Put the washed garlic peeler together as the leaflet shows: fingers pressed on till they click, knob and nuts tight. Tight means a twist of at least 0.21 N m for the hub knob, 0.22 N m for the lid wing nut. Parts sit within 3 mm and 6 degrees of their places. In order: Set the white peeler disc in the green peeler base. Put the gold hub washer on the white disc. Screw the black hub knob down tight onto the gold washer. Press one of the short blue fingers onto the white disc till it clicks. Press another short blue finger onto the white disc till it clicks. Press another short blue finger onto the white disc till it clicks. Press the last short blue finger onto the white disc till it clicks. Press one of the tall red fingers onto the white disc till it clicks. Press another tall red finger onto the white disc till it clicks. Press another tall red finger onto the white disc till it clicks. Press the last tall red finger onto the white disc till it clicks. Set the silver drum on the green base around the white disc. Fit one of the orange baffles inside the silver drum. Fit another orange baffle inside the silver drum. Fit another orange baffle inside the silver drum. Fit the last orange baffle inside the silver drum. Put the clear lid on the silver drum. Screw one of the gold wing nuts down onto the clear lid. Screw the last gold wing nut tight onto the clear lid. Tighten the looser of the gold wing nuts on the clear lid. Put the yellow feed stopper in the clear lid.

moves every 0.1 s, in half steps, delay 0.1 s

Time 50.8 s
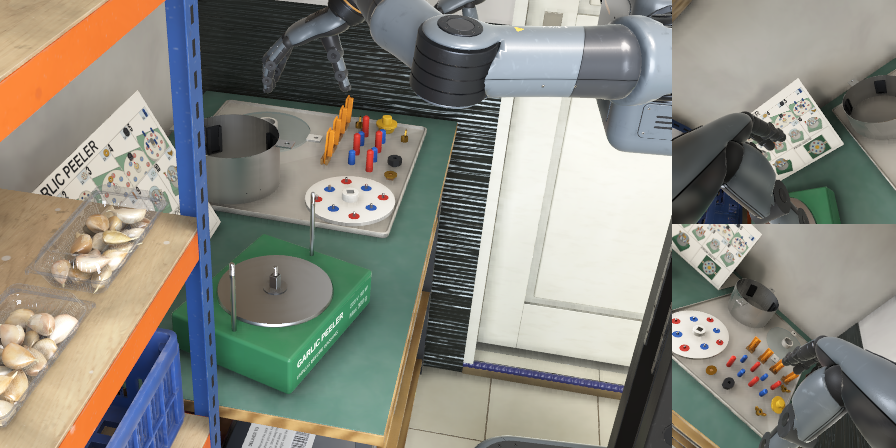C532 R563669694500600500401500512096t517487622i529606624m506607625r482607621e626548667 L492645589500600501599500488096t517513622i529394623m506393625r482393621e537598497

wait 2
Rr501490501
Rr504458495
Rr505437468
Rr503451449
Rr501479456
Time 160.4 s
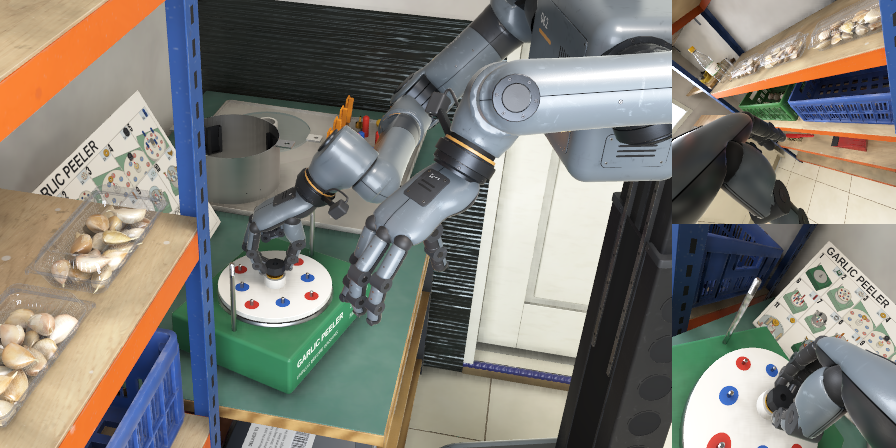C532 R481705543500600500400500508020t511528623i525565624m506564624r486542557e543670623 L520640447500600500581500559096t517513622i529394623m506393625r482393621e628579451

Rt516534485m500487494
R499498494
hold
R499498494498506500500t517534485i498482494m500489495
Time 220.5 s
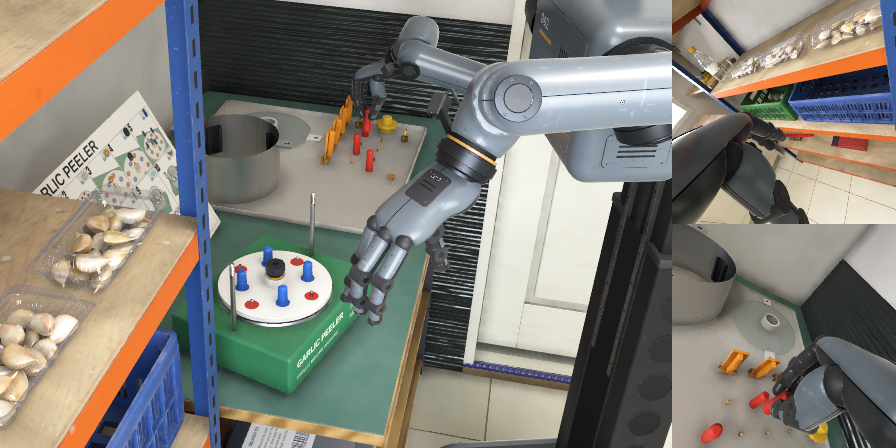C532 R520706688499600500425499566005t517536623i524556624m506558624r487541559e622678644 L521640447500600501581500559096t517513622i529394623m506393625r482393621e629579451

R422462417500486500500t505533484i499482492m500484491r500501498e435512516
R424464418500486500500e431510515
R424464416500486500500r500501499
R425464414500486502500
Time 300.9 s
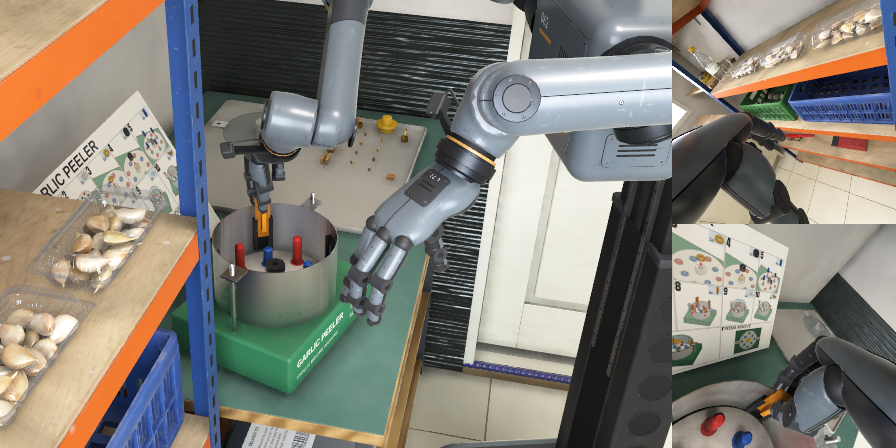C532 R474687563500600499470500595009t517534623i525559625m506560624r486543556e516599612 L520640447500600501581500559096t517513622i529394623m506393625r482393621e629579451

Rt500499500i500501500m500501500
Rt500499500i500502500m500502500
Rt500498500i500502500m500502500
Rt500495500i501505500m500505500r500499502
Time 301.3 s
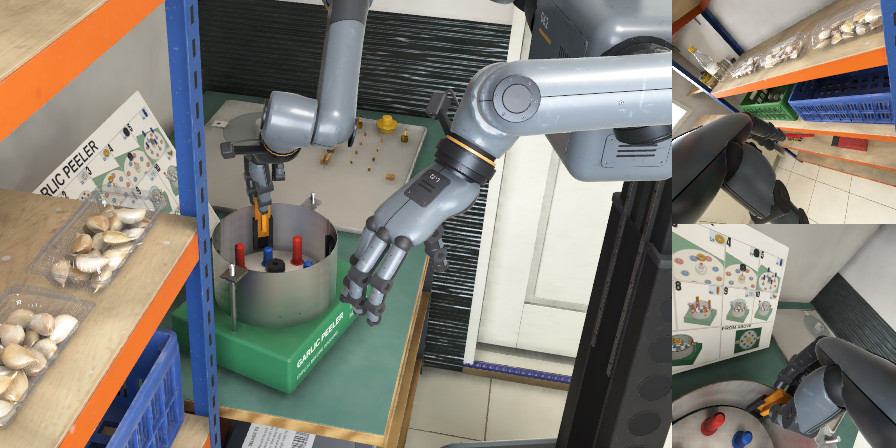C532 R474687563500600499470501595015t517531623i525563625m506563624r486543556e516599612 L520640447500600501581500559096t517513622i529394623m506393625r482393621e629579451

Rt500494500i500505500m500505500r500498505
Rt500496500m500503500r500497506
Rr500498506
Rr500499505
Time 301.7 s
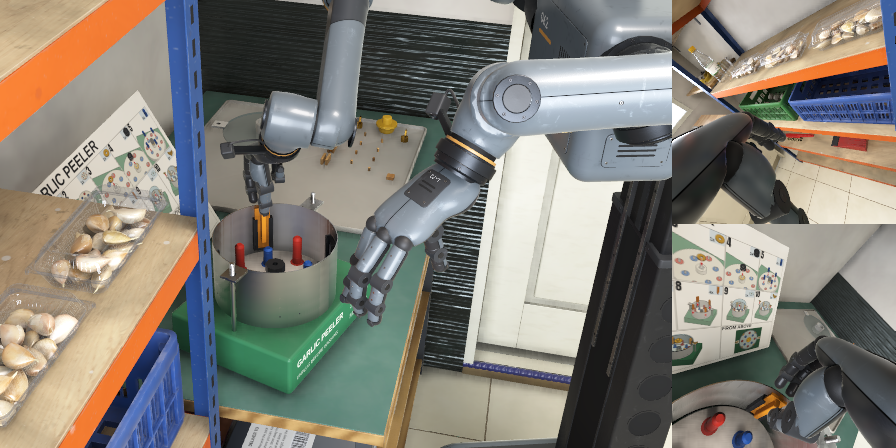C532 R474687563500600499470501595024t517526623i525567625m506567624r487540563e516599612 L520640447500600501581500559096t517513622i529394623m506393625r482393621e629579451

Rr500500504
R500496500
R500480500
R502462500
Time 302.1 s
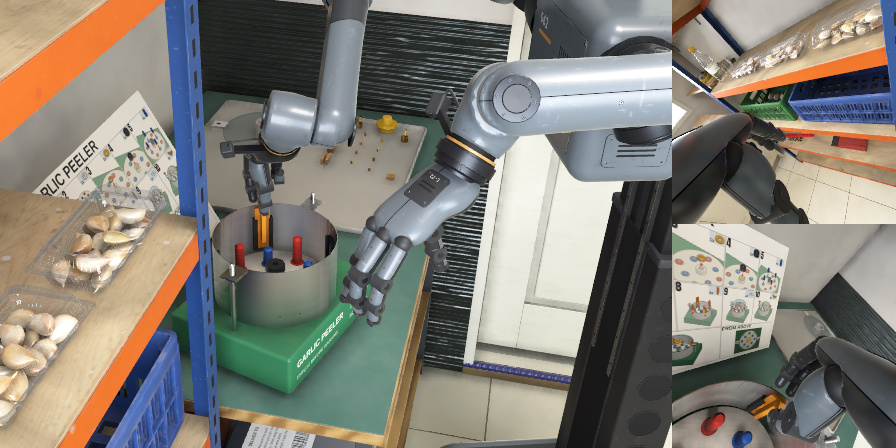C532 R474686563500600499470501595025t516526623i525567625m506567624r487540566e516598612 L520640447500600501581500559096t517513622i529394623m506393625r482393621e629579451

R500456502
R500462500e504476499
R502480500
R500492500
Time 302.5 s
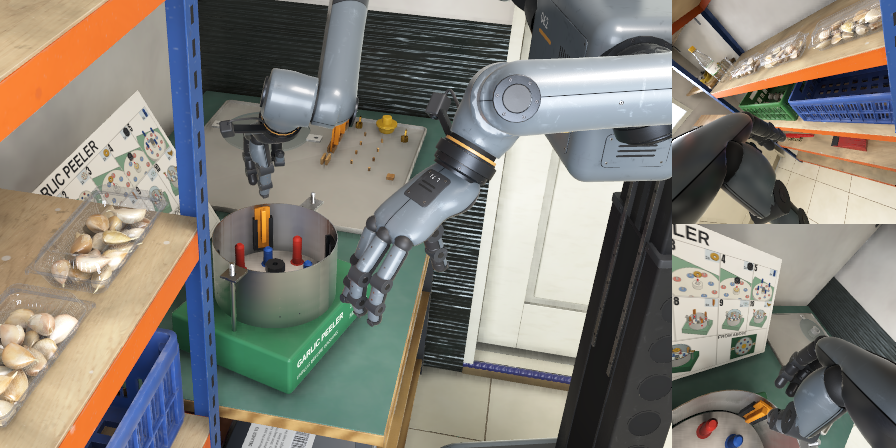C532 R474678563500600499470501595025t516526623i525567625m506567624r487540566e517594614 L520640447500600501581500559096t517513622i529394623m506393625r482393621e629579451

hold
hold
hold
R500500498 L500500502 B500500498
R497500495 L497500503 B499500495
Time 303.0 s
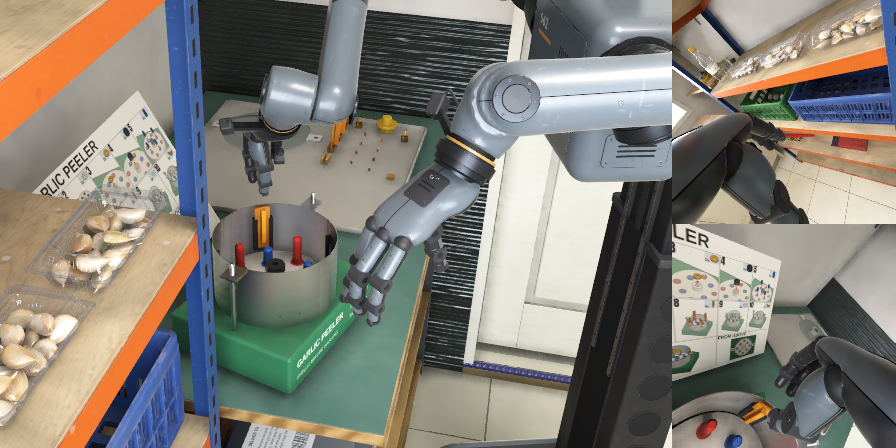C532 R474678563500600499470501595025t516526623i525567625m506567624r487540566e517593613 L520640447500600501581500559096t517513622i529394623m506393625r482393621e628579451

R495502493 L492500507500502500500 B497500491
R494502490502498500500 L488500510500504500500 B496500487
R492500488500496500500 L487500513500504500500 B496500483
R491498484500496500500 L489498514 B495500481
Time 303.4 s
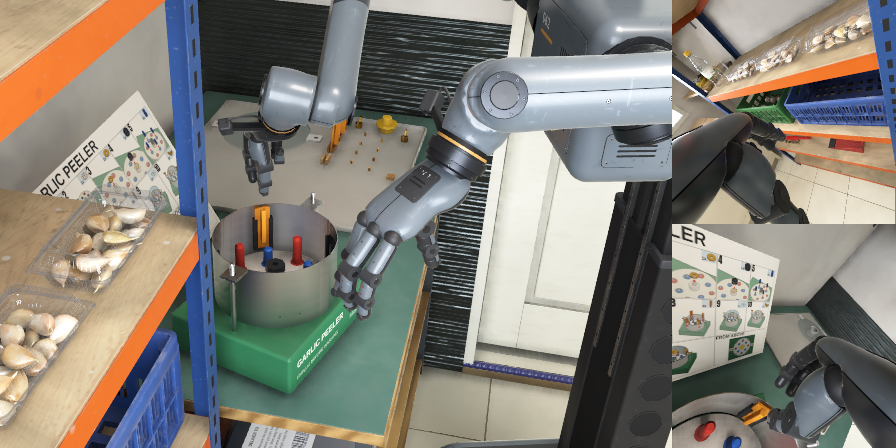C532 R474678564500600500471500596025t516526623i525567625m506567624r487540566e519594614 L517640450500600501583500556096t517513622i529394623m506393625r482393621e626580450

R489500477500496500500 L490498510500502500500 B494500479
R488500469500494500500 L492500507 B494500478
R489500465500492502500 L495500505500502500500 B494500477
R488498461500492502500 L497500503 B494500477
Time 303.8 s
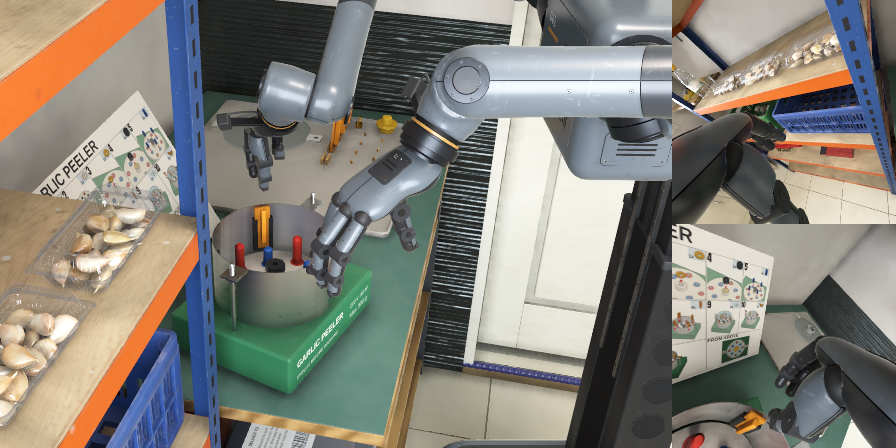C532 R474678568500600500474500597025t516526623i525567625m506567624r487540566e524596615 L511640459500600501587500550096t517513622i529394623m506393625r482393621e618581448

R489498459500492500500 B493500477
R489500459500492500500 B493500478
R488500461500492502500 B494500479
R490500463500492502500 L502500498 B495500480
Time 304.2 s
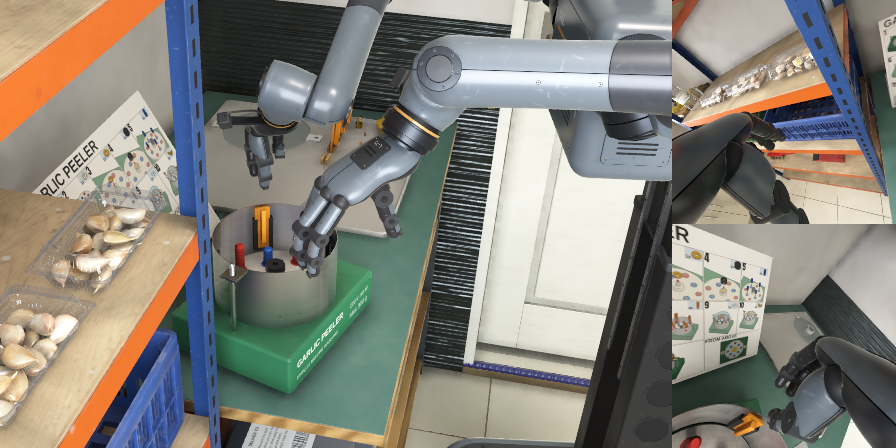C532 R474678569500600500474500597025t516526623i525567625m506567624r487540566e531599613 L506640468500600501590500543096t517513622i529394623m506393625r482393621e612581448

R490500463498492500500e503506466 L503500497 B495500483
R492500463498492500500 L506500493500498500500 B496500486
R495498466500494500500 L508498490 B497500489
R498500473500496500500 L509500488500498500500 B497500492
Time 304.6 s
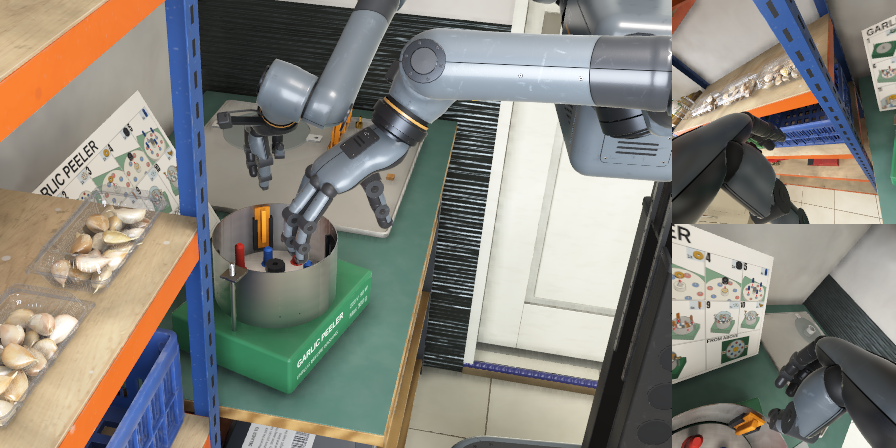C532 R474678568500600499473501596025t516526623i525567625m506567624r487540566e535600611 L504640472500600501592500539096t517513622i529394623m506393625r482393621e610581449

R497500477500496502500 L509500488500496500500
R498500481500496502500 L511500488
R500500484500496500500 L508500490500498500500
R500500490 L506500491500498500500
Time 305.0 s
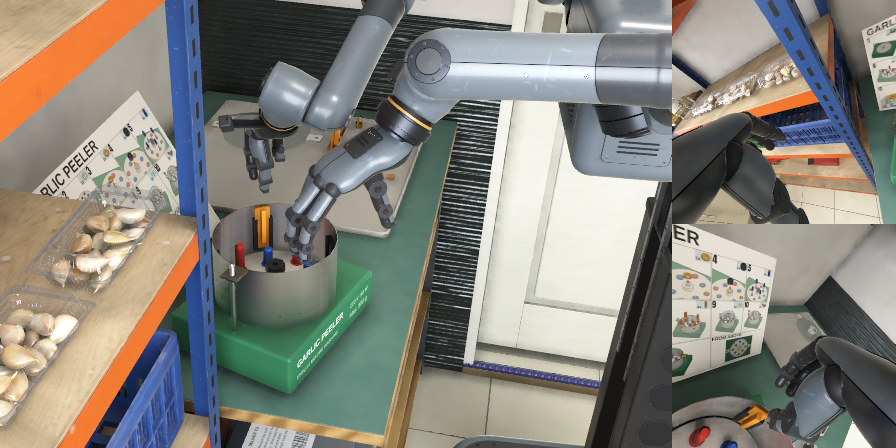C532 R474678565500600500472500596025t516526623i525567625m506567624r487540566e537603607 L506640471500600501592500540096t517513622i529394623m506393625r482393621e612580451

L505500495
R500500498
hold
L500500502
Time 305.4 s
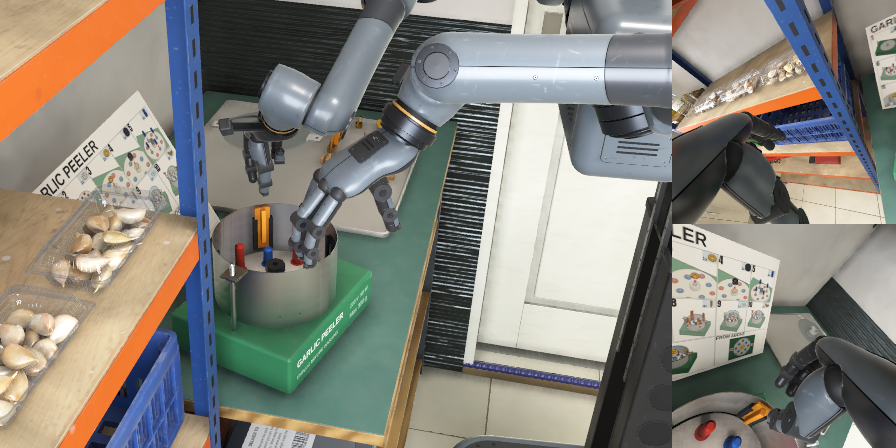C532 R474678563500600500471500596025t516526623i525567625m506567624r487540566e537603606 L507640470500600501591500540096t517513622i529394623m506393625r482393621e613579451

R500500502
hold
hold
R487500524500490500500
R470500551502480500500
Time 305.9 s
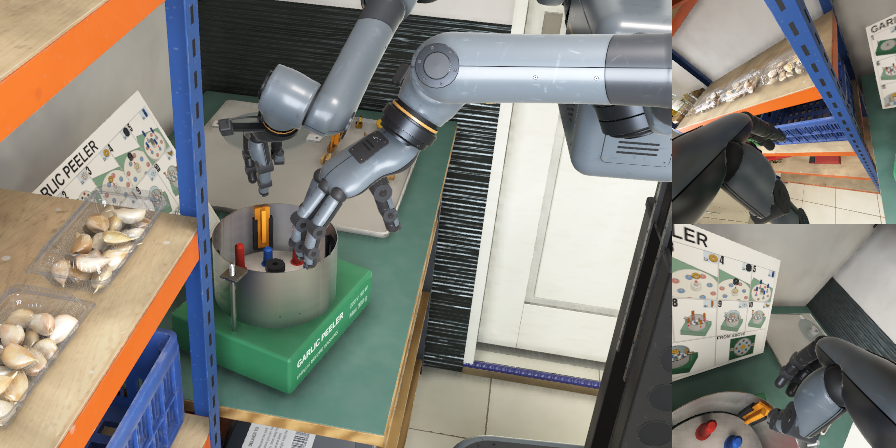C532 R474678563500600500471500596025t516526623i525567625m506567624r487540566e537603606 L507640470500600501591500540096t517513622i529394623m506393625r482393621e613579451

R454502578502470502500
R445504599503462503500
R445504609503458503500e502476591
R451506612503458503500e510476592
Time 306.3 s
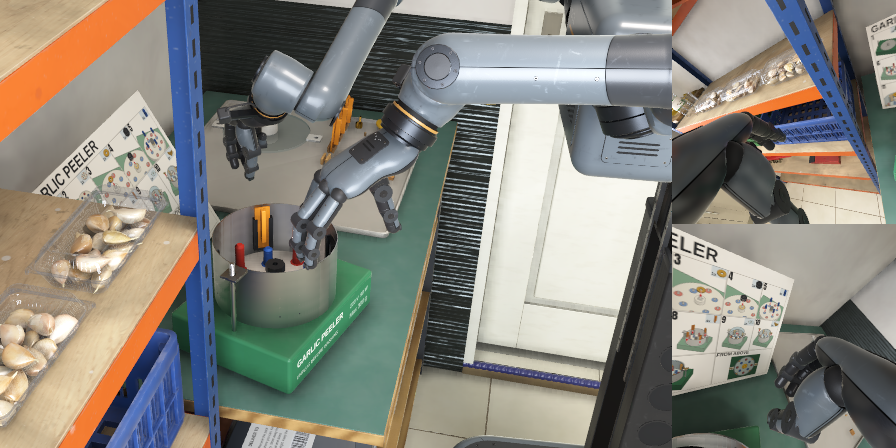C532 R464678579499600502451498587025t516526623i525567625m506567624r487540566e536600620 L507640469500600501591500540096t517513622i529394623m506393625r482393621e613579451

R458506614503460505500e516480594
R466510615501462504500e522488595
R476510620501464504500e530490597
R487514622503466505500e537494594
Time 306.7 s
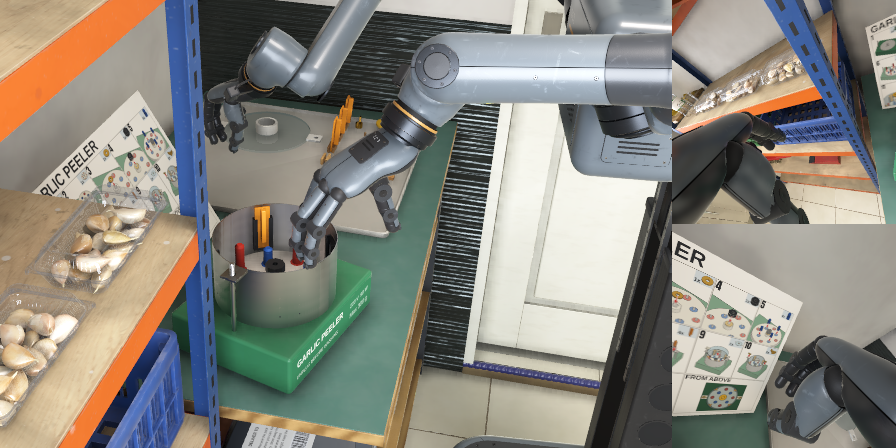C532 R454680607495600503424494565025t516526623i525567625m506567624r487540566e541595646 L507640470500600501591500540096t517513622i529394623m506393625r482393621e613579451

R504516622501468504500e547492594
R521518619501472504500e553494592
R536518616501476506500e562496590
R547520611501478506500
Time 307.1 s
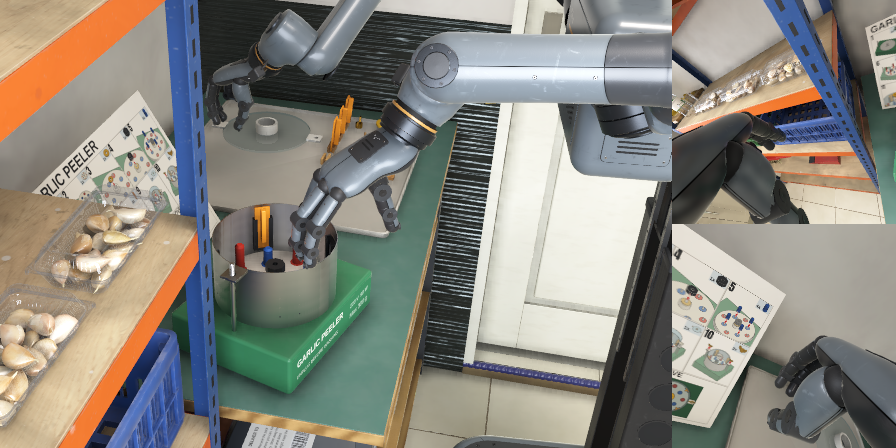C532 R455684631491600504413491548025t516526623i525567625m506567624r487540566e548594661 L506640470500600501591500540096t517513622i529394623m506393625r482393621e613579451

R559524605499482504500
R566524601500486502500e583522578
R571524598501488504500
R573524596501490504500
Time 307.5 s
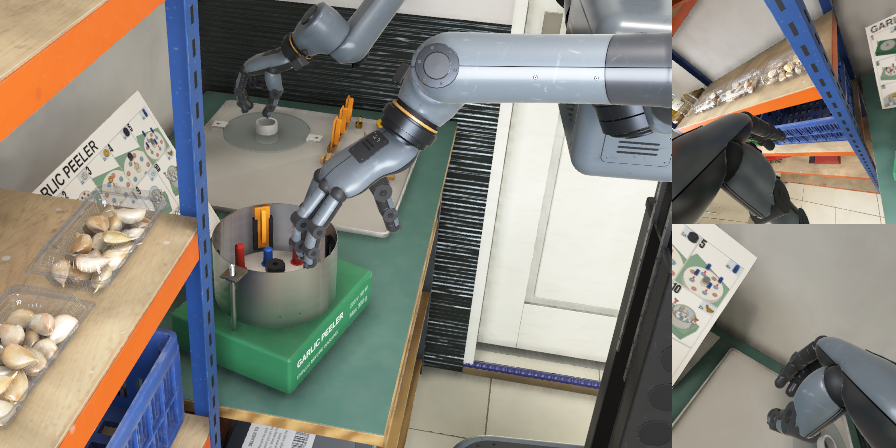C532 R469689657487599503407487533025t516526623i525567625m506567624r487540566e570598683 L507640470500600501591500540096t517513622i529394623m506393625r482393621e613579451

R578526593499490504500
R581524590499492504500
R584524584500494502500
R586526583500496502500
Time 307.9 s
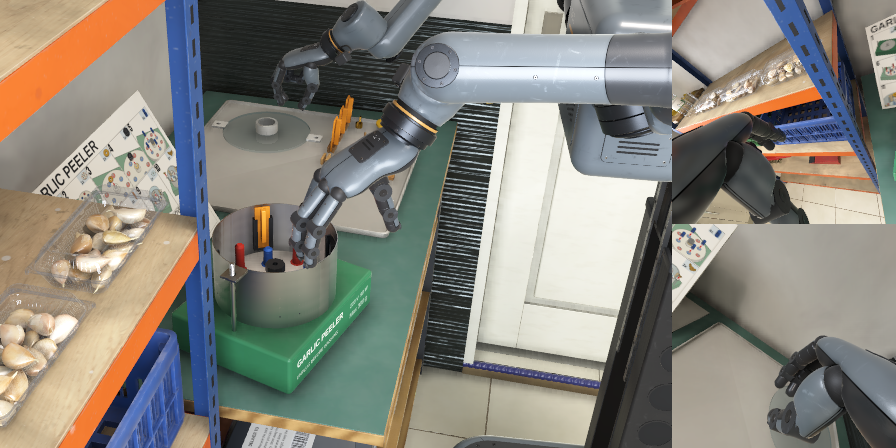C532 R484694675484599503405484527025t516526623i525567625m506567624r487540566e586600690 L507640470500600501591500540096t517513622i529394623m506393625r482393621e613579451

R584524582499496504500
R577524577499496504500
R556530553
R532532532
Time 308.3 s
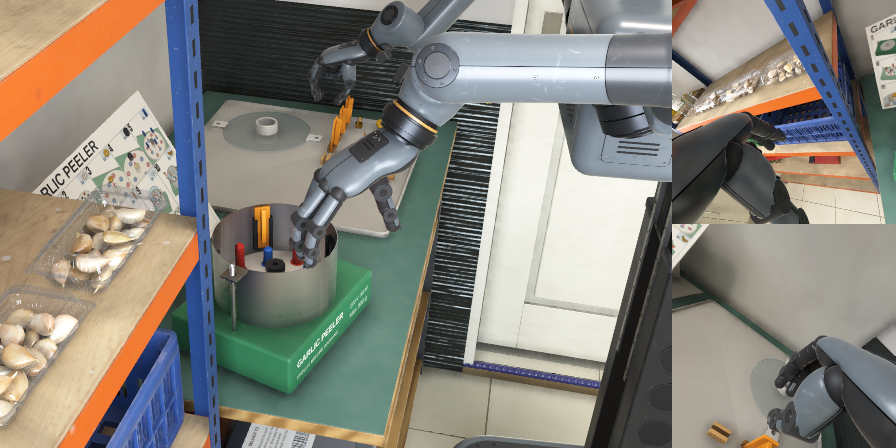C532 R502699693481598502405481524025t516526623i525567625m506567624r487540566e603601694 L507640470500600501591500540096t517513622i529394623m506393625r482393621e613579451

R510522512
R500512502
hold
hold
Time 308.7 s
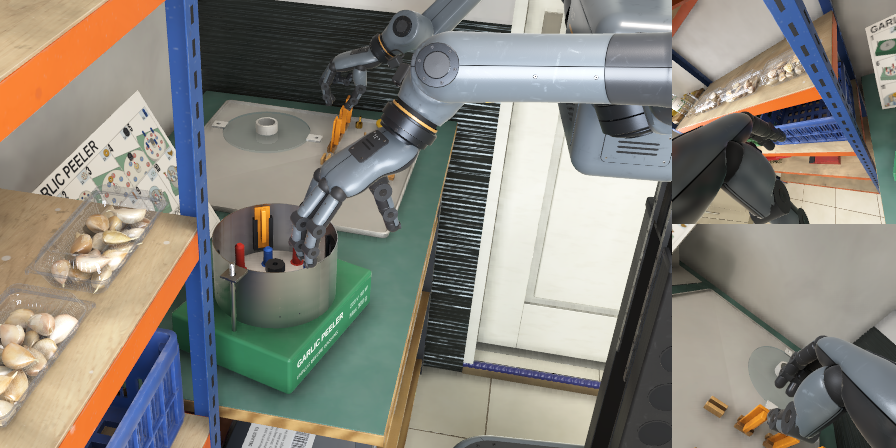C532 R506704697481598502405481524025t516526623i525567625m506567624r487540566e605604694 L506640470500600501591500540096t517513622i529394623m506393625r482393621e613579451

R502498500
hold
hold
hold
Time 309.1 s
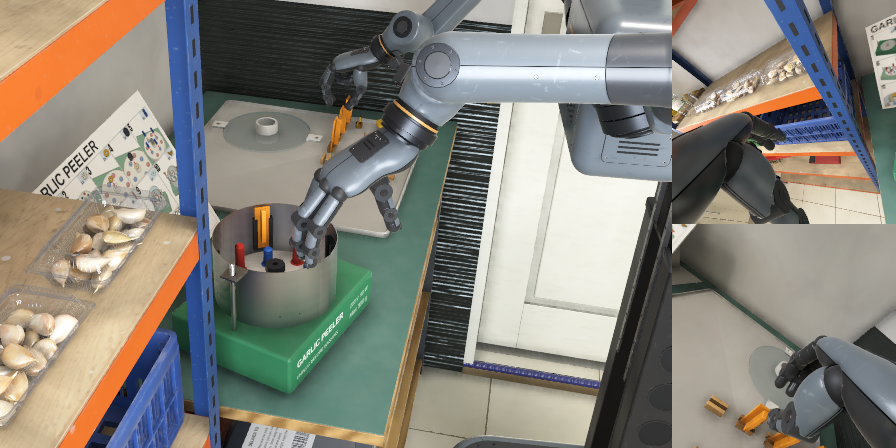C532 R506704697481598502405481524025t516526623i525567625m506567624r487540566e605604694 L507640470500600501591500540096t517513622i529394623m506393625r482393621e613579451

Re508508502
Re514516503
Re514518503
Re516514502
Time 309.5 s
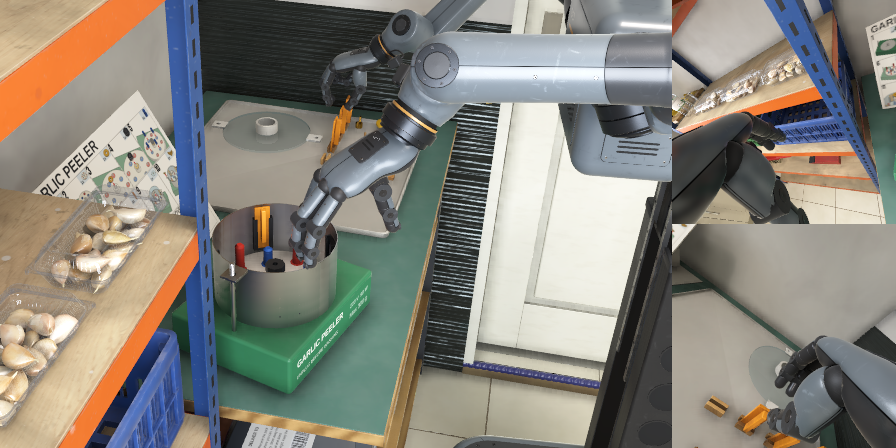C532 R506704697481598502405481524025t516526623i525567625m506567624r487540566e607606695 L507640470500600501591500540096t517513622i529394623m506393625r482393621e613579451

Re516516502
Re518518502
Re518518502
Re516522502
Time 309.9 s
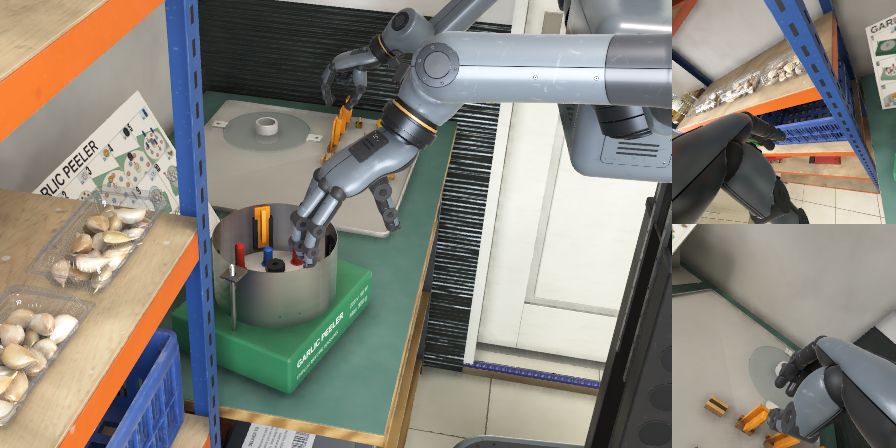C532 R506704697481598502405482524025t516526623i525567625m506567624r487540566e610609695 L506640470500600501591500540096t517513622i529394623m506393625r482393621e613580451

R498500500e516522502
Re520524502
Re520530502
Re518530500
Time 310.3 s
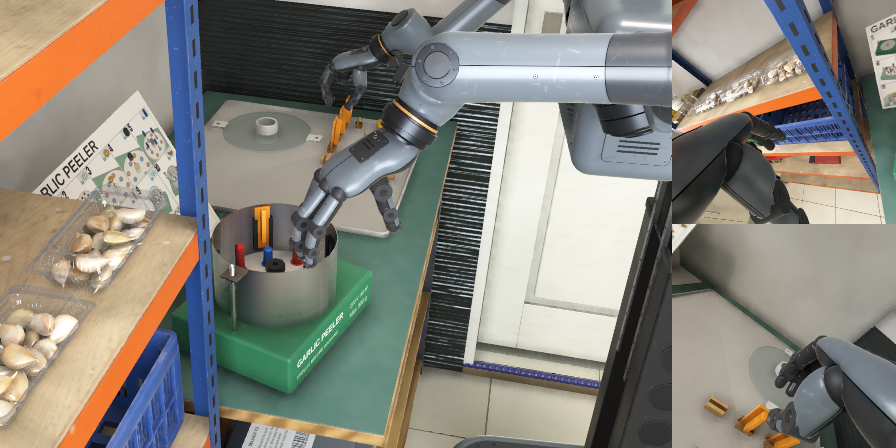C532 R506704697481598502405482524025t516526623i525567625m506567624r487540566e615615695 L507640470500600501591500540096t517513622i529394623m506393625r482393621e613579451

Re525534497
Re528538496
Re526546493
Re525550491
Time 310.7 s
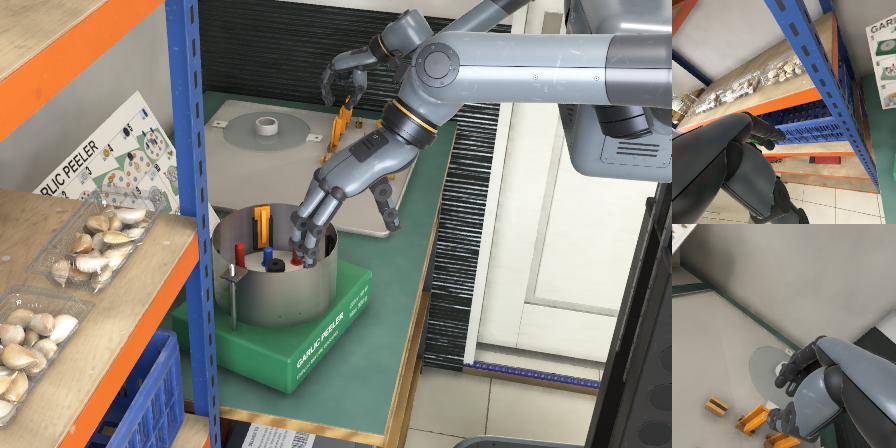C532 R506704697481598502405481524025t516526623i525567625m506567624r487540566e618621695 L507640470500600501591500540096t517513622i529394623m506393625r482393621e613580451

R500500500e527556488
Re526564483
Re523566479
hold
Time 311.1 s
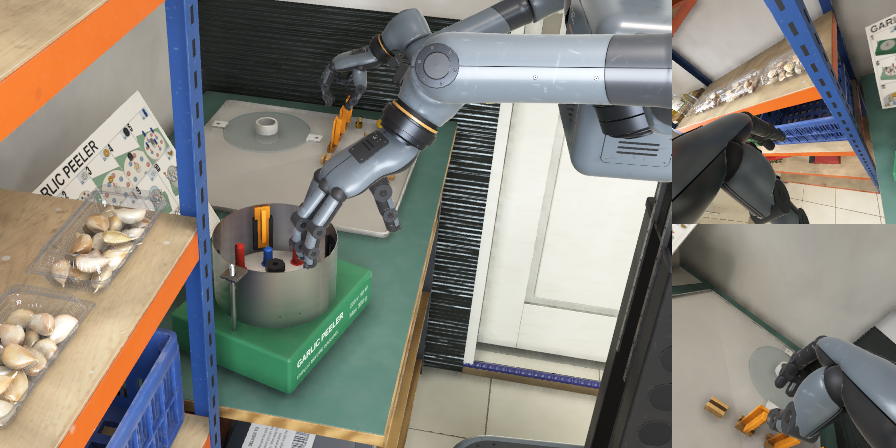C532 R506704697481598502405482524025t516526623i525567625m506567624r487540566e624633692 L507640470500600501591500540096t517513622i529394623m506393625r482393621e613579451

hold
hold
hold
R500514500
R500530500500500502500
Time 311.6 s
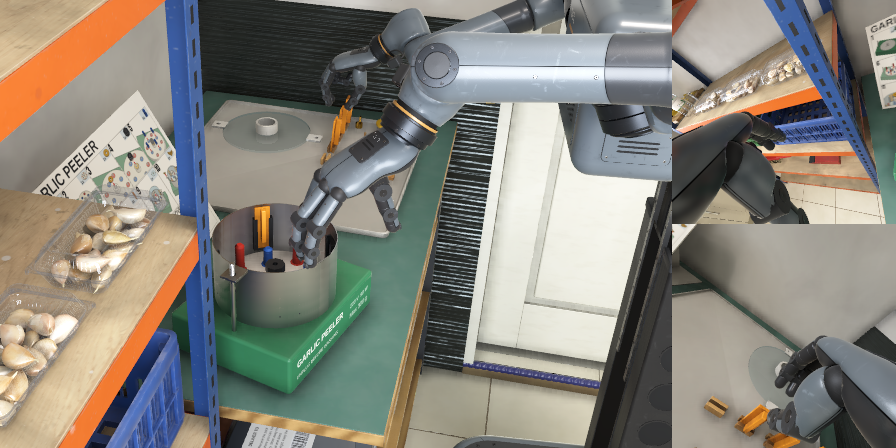C532 R506704697481598502405482524025t516526623i525567625m506567624r487540566e625638691 L507640470500600501591500540096t517513622i529394623m506393625r482393621e613579451

R498536500
R498536500
R500534502
R500528500
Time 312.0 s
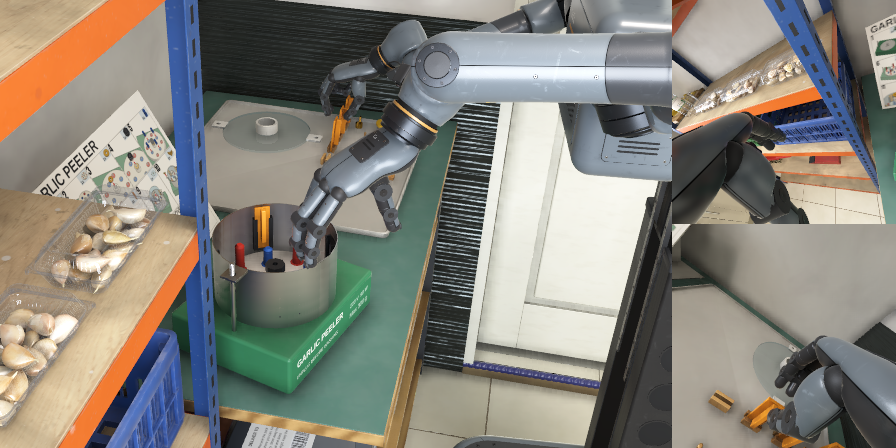C532 R506711697481598502405481524025t516526623i525567625m506567624r487540566e625644688 L507640470500600501591500540096t517513622i529394623m506393625r482393621e613579451

R500514500
hold
hold
hold
hold
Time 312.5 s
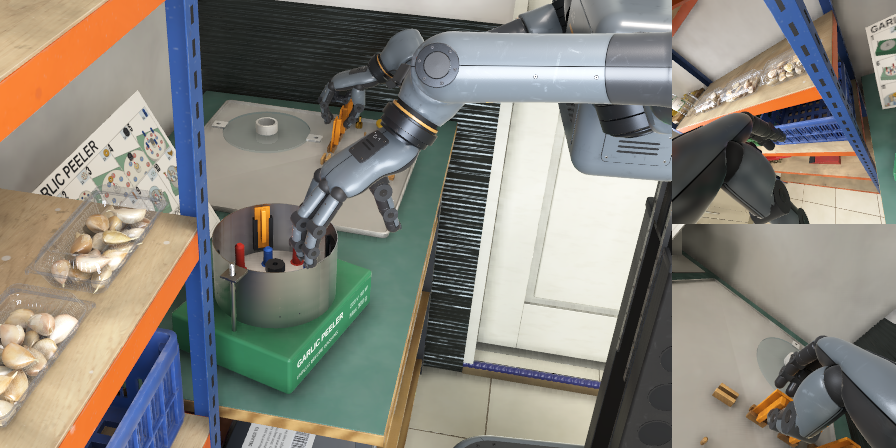C532 R506715697481598502405481524025t516526623i525567625m506567624r487540566e624647687 L507640470500600501591500540096t517513622i529394623m506393625r482393621e613579451

Rt500504500i499494500m500495500
hold
Rt500504500i499494499m500495500
Rt500503500i499494499m500495500
Rt500503500i500495500m500495500
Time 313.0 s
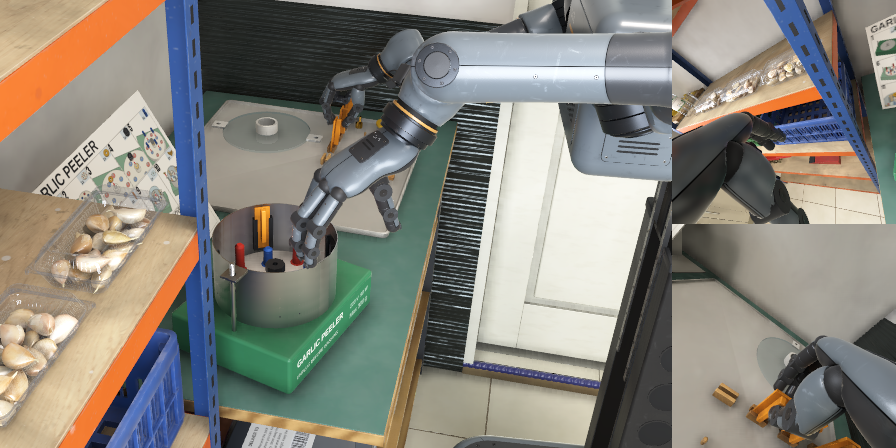C532 R506715697481598502405481524014t517530623i525560624m506561625r487540566e624647687 L507640470500600501591500540096t517513622i529394623m506393625r482393621e613579451

Rt500504500i500501500m500498500
Rt501511497i500495498m500495498r500500499
Rt503524491i499489495m500489494r500500497
Rt505533485i499483493m500484491
Rr500500497
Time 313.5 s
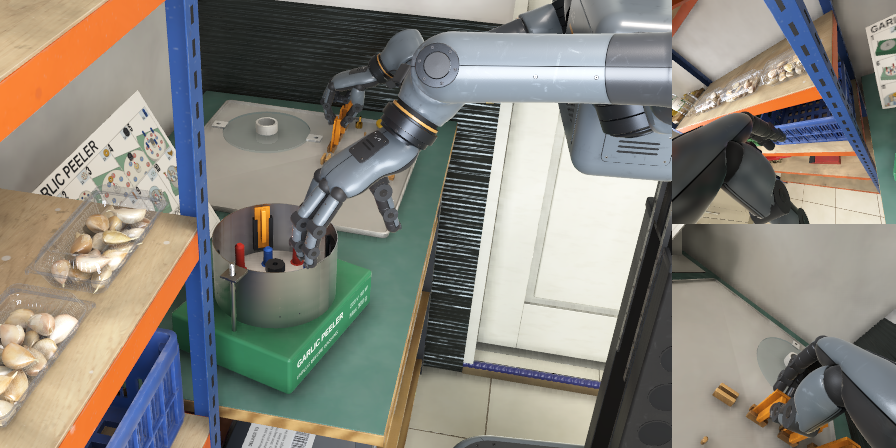C532 R506715697481598502405481524009t516534623i525559624m506559624r487540564e624647687 L507640470500600501591500540096t517513622i529394623m506393625r482393621e613579451

R501486496t505532485i499482493m500483491r500500497
R499462494502498500500r500500497
R495440474500486500500r500500497
R491430441500468498500
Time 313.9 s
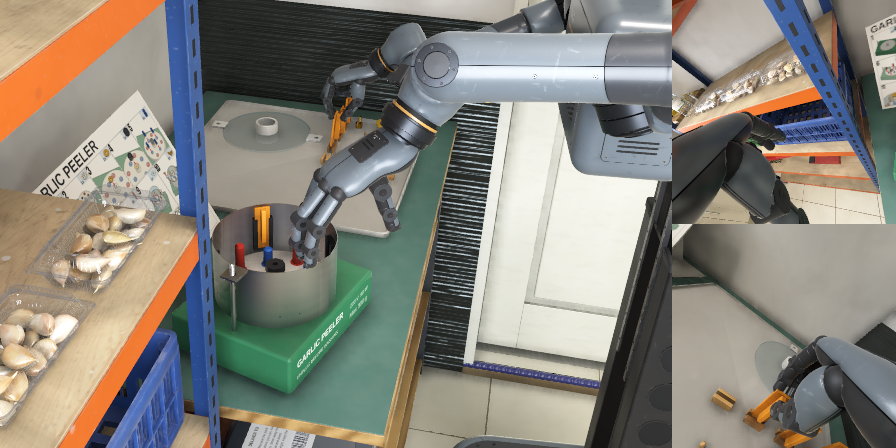C532 R506710696480598502404480522009t517534623i525559624m506559624r487540561e625644688 L507640470500600501591500540096t517513622i529394623m506393625r482393621e613579451

R488432415500456498500r500501497
R486432407499452496500
R485432402499450496500
R486434405499450496500r500501499
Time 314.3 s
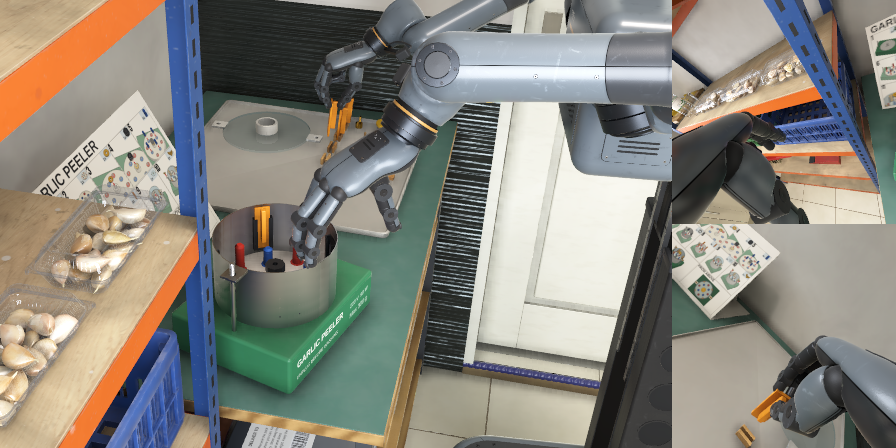C532 R503695677483598496402482490009t517534623i525559624m506559624r487541558e620624695 L507640470500600501591500540096t517513622i529394623m506393625r482393621e613579451

R486434407499450496500e455434500
R487434403500448498500
R486438397500446498500
R484440396501446496500
